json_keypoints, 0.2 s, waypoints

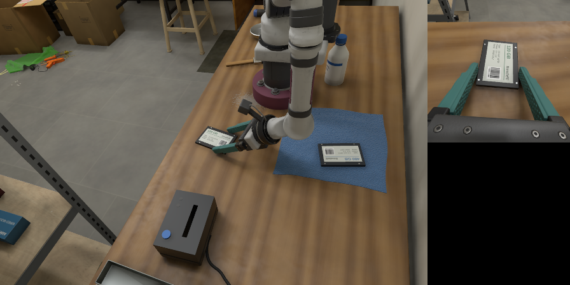R 245 -99 16, -15 -81 -57, -98 18 0, 69. Camera 729 151 602, -59 -34 -73, -35 92 -15
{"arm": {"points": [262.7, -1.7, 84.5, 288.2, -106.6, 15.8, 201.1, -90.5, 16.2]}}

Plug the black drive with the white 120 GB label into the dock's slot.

{"arm": {"points": [262.7, -1.7, 84.5, 283.5, -105.7, 15.8, 205.8, -91.4, 16.2]}}
